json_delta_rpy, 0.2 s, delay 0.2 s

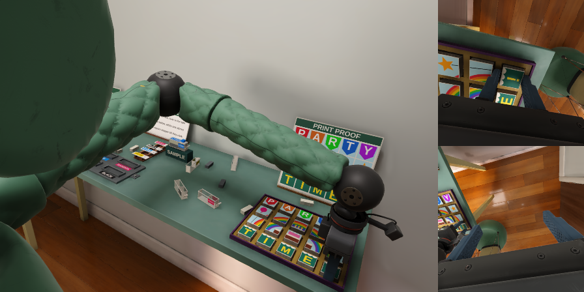R 697 -508 293, 0 0 -100, 0 -100 0, 110. L 590 -216 22, -1 0 -100, -100 0 1, 39. Base. Camera 56 -213 511, 79 45 -42, 52 -85 7

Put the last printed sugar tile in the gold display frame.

{"right": {"position": {"x": -0.3, "y": 0.2, "z": 0.3}}, "left": {"position": {"x": 4.8, "y": 25.6, "z": 20.1}, "grip": 0.72}}
